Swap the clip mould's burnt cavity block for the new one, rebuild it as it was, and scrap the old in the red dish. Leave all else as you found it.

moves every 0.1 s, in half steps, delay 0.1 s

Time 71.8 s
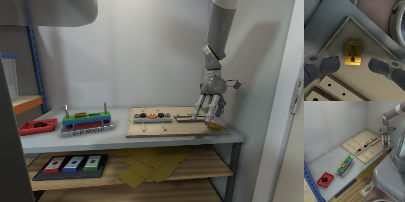C514 R569559404507599487426497433042t500466658i530624657m500532660r470625657e538429341

R500528500
R500522500
R500516500
hold
hold
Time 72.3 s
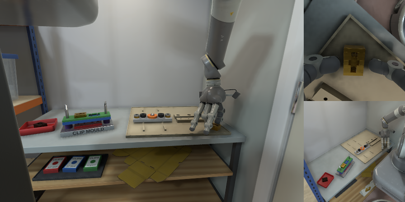C514 R569567404507599487426497433042t500466658i530624657m500532660r470625657e537435343

hold
hold
hold
R503500500
hold
hold
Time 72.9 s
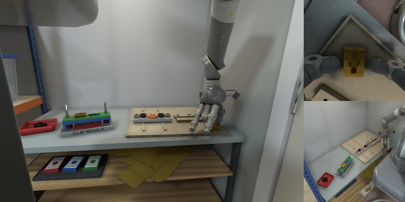C514 R570567404507599487426497433042t500466658i530624657m500532660r470625657e538435342

hold
R497498500t500511500m500492500
R496498499t500514500m500488500
Rt500513500m500488500
Rt500498499
Rt500502497i500497503m500490495r500497503
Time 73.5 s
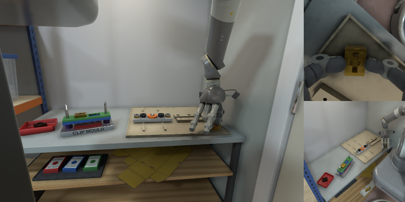C514 R569567404507599487426497433027t500475659i530624657m500525661r470625657e538435342

Rt500509493i500493506m500480488r500493506
Rt500517490i500493506m500474483r500493506
Rt500516491i500492506m500476486r500492506
R499500501t500518491i500492506m500474486r500492506
R499498501i500492506r500492506
